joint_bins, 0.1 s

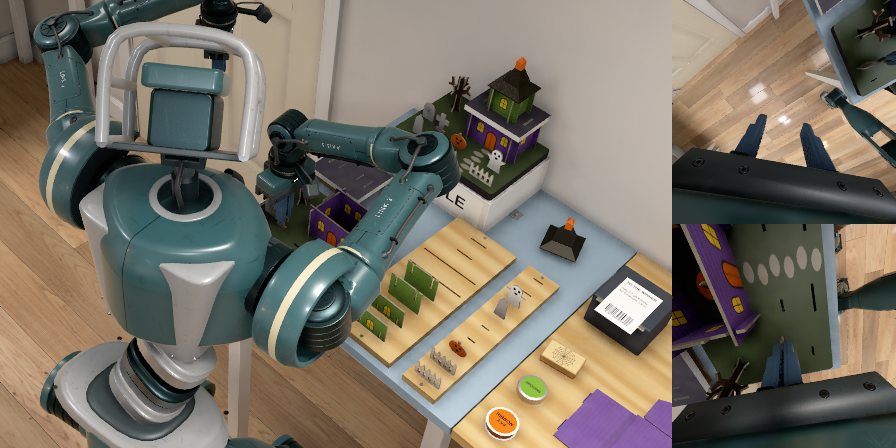R joints 103 1 -110 96 -78 70 9, 371 69 45, 0 0 -100, -99 15 0, 2. L joints 96 57 -77 94 95 -108 -16, 470 314 198, 0 -1 -100, -82 -57 1, 48. Torso joints 328. Base. Camera -681 -666 1320, 61 36 -71, 58 -81 9

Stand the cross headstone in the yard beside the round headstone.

127 127 128 127 128 128 128 0 128 128 128 128 128 128 128 110 128 128 128 128
